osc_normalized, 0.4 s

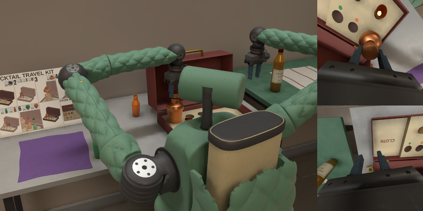R 453 -636 240, 0 0 -100, 0 100 0, 40. L 582 -245 187, 0 0 -100, -22 98 0, 44. Base. Camera -773 709 956, 75 -48 -45, -54 -84 0

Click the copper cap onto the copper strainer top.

[0.000, 0.000, 0.000, 0.000, 0.000, 0.000, 0.26, 0.001, -0.004, -0.063, 0.000, 0.000, 0.000, 0.37, 0.000, 0.000, 0.000]
